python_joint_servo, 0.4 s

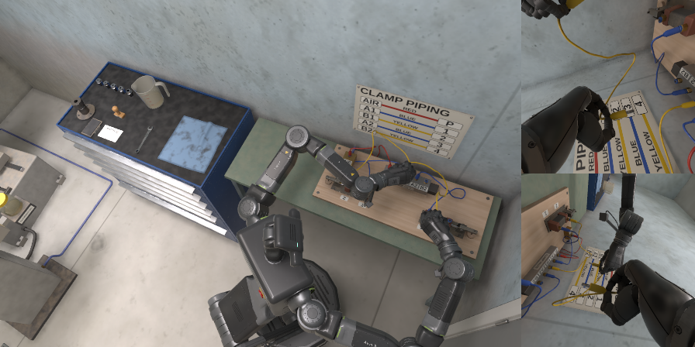R joints 91 52 -65 87 141 -48 -121, 592 -141 285, 77 55 -32, -52 84 18, 0, tips 18 38 107, 19 52 108, 6 46 63, -10 43 56, -22 42 51. L joints 117 25 -100 104 26 -74 23, 627 71 268, 78 54 -33, -61 77 -18, 0, tips 18 -39 106, 19 -51 108, 7 -45 63, -10 -43 55, -22 -42 51. Torso joints 234. Base. Camera 11 -393 1594, 8 48 -87, 88 -45 -16
right.servo_j([1.591, 0.913, -1.131, 1.519, 2.469, -0.845, -2.107])
right.gripper.move(0.000)
right.move_thumb(0.018, 0.038, 0.107)
right.move_index(0.019, 0.052, 0.108)
right.move_middle(0.006, 0.046, 0.063)
right.move_ring(-0.010, 0.043, 0.056)
right.move_little(-0.022, 0.042, 0.051)
left.servo_j([2.038, 0.434, -1.746, 1.814, 0.459, -1.289, 0.401])
left.gripper.move(0.000)
left.move_thumb(0.018, -0.039, 0.106)
left.move_index(0.019, -0.051, 0.108)
left.move_middle(0.007, -0.045, 0.063)
left.move_ring(-0.010, -0.043, 0.055)
left.move_little(-0.022, -0.042, 0.051)
torso.move(0.234)
base.move(0.000, 0.000, 0.000)

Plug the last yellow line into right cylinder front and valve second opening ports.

right.servo_j([1.522, 0.702, -1.048, 1.128, 2.464, -1.044, -2.306])
right.gripper.move(0.001)
right.move_thumb(0.019, 0.049, 0.100)
right.move_index(0.021, 0.041, 0.101)
right.move_ring(-0.011, 0.043, 0.056)
left.servo_j([1.904, 0.195, -1.817, 1.437, 0.365, -1.249, 0.470])
left.move_thumb(0.021, -0.060, 0.092)
left.move_index(0.024, -0.032, 0.092)
left.move_middle(0.007, -0.045, 0.062)
left.move_little(-0.021, -0.041, 0.051)
